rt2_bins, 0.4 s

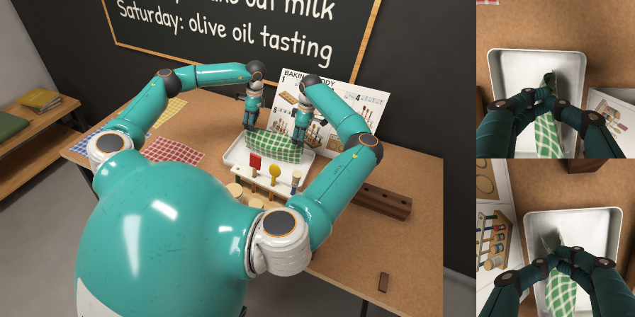R 596 -101 122, 0 0 -100, -100 -4 0, 0, tips 0 -5 141, 12 8 145, -12 8 145. L 589 95 123, -1 0 -100, 100 3 -1, 0, tips 0 -6 141, 12 -15 144, -12 -15 145. Base. Camera -202 -295 828, 61 35 -71, 50 -87 0

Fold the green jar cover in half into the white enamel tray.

0 112 128 115 128 128 128 255 128 128 128 128 128 128 128 128 128 112 128 115 128 128 128 255 128 128 128 128 128 128 128 128 128 128 128 128
